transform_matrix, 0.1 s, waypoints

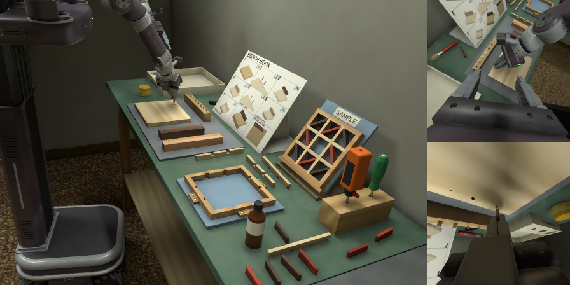R 463 95 70, 27 45 -85, -86 51 0, 6. L 407 182 244, 37 -56 -74, -83 -56 1, 75. Base. Camera 335 -1444 637, 18 87 -45, 98 -17 6
right matrix: -0.435 -0.858 0.272 0.463 -0.729 0.514 0.452 0.095 -0.528 -0.002 -0.850 0.070; gripper: 0.006
left matrix: 0.417 -0.830 0.371 0.407 -0.612 -0.558 -0.561 0.182 0.672 0.007 -0.740 0.244; gripper: 0.075
base: 0.000 0.000 0.000

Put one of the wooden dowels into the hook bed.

right matrix: -0.437 -0.858 0.271 0.465 -0.733 0.514 0.445 0.095 -0.521 -0.004 -0.854 0.067; gripper: 0.000
left matrix: 0.424 -0.821 0.382 0.407 -0.608 -0.570 -0.552 0.182 0.671 0.002 -0.741 0.244
base: 0.000 0.001 0.000
